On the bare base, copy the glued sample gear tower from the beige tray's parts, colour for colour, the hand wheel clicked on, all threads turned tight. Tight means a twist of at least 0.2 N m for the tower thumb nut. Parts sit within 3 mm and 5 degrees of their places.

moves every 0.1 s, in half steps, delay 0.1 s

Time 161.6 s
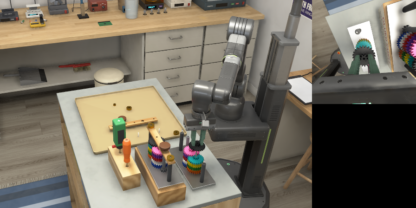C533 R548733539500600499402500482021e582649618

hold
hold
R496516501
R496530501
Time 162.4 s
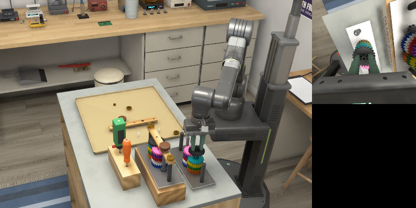C533 R548739539500600500401500483021e582650616

R498508500
R498504500
hold
hold
R496510501
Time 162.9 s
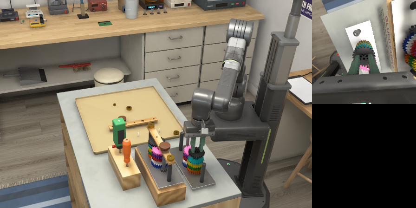C533 R548741539500600499401500483021e582650615

R498520500
R498522500
R498518500
R498512500
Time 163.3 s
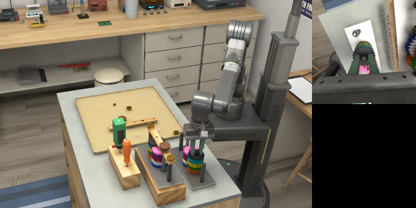C533 R548744539500600499401500483021e582651614

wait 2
R496502501500500500510
R496502501500500500509
hold
R498502500
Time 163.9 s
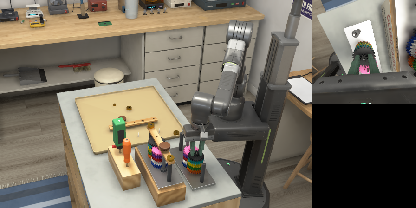C533 R548745539500600499401500483021e582651614

R498498500
R498482500
R493466506
R480462529
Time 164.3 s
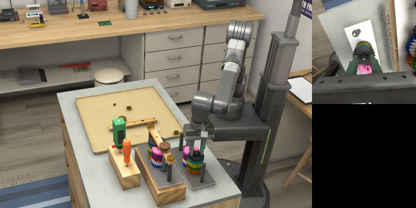C533 R548743539500600499401500483030e582651614

R466464555
R454474575
R446486585
R443496588502502500500
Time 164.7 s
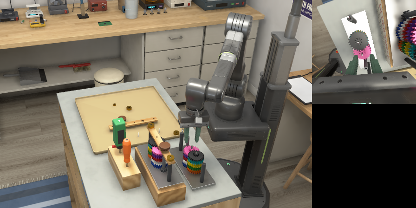C533 R542735550500600499401500483030e581646623

R441500588
R441504588
R441508588500502500500
R441510588
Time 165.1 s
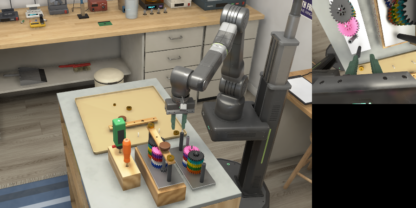C533 R529735570500600500401500484030e578642634

R439512587
R438514585502502500500
R438518585
R438518585
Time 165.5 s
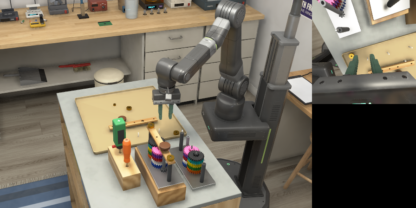C533 R516737589501600499401500485030e574641641

R436518585
R435520581500502502500
R433522580
R433524580
